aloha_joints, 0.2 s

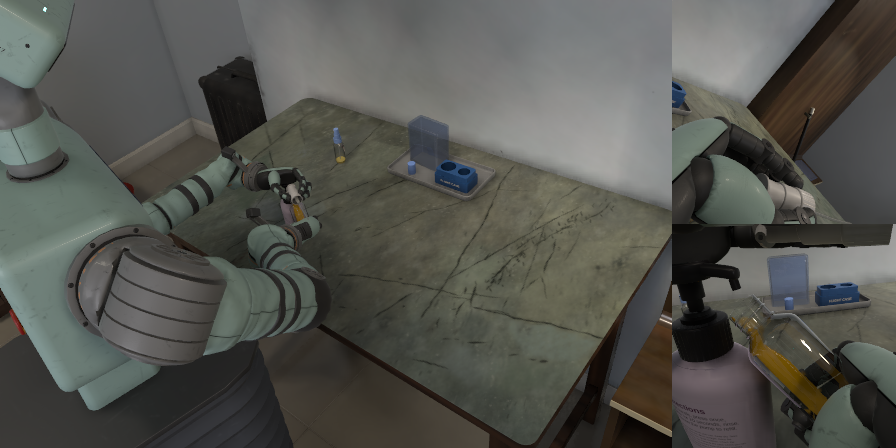R joints 50 -8 -82 54 145 53 -44, 440 228 45, 22 73 -64, 96 -26 3, 0, tips -6 14 97, 17 29 65, 5 24 60. L joints 11 16 12 81 131 -96 29, 424 191 169, -28 -96 -3, -96 28 0, 14, tips 13 -25 104, 18 -51 105, 3 -52 105. Torso joints 303. Base. Camera -11 -693 887, 39 66 -64, 79 -60 -14
[0.188, 0.275, 0.212, 1.411, 2.295, -1.677, 0.506, 0.17, 0.013, -0.025, 0.104, 0.018, -0.051, 0.105, 0.003, -0.052, 0.105, 0.866, -0.147, -1.424, 0.947, 2.526, 0.920, -0.769, 0.00, -0.006, 0.014, 0.097, 0.017, 0.029, 0.065, 0.005, 0.024, 0.060, 0.303, 0.000, 0.000, 0.000]

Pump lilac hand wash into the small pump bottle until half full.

[0.182, 0.280, 0.208, 1.433, 2.316, -1.672, 0.533, 0.01, 0.014, -0.041, 0.099, 0.017, -0.045, 0.102, 0.004, -0.044, 0.102, 0.866, -0.144, -1.425, 0.954, 2.525, 0.925, -0.771, 0.02, -0.006, 0.014, 0.098, 0.017, 0.031, 0.059, 0.005, 0.027, 0.054, 0.303, 0.000, 0.000, 0.000]
